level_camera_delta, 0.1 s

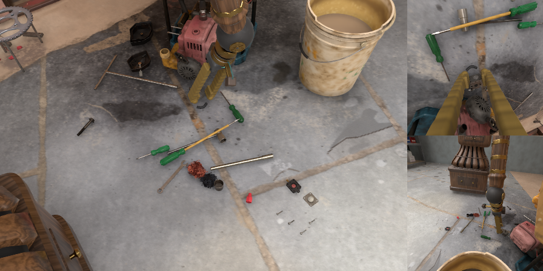R -51 920 778, -31 94 17, -89 -22 -41, 35. Camera 983, -4 83 56, 100 5 0

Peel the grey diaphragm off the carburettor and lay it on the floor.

R500496495494488491497
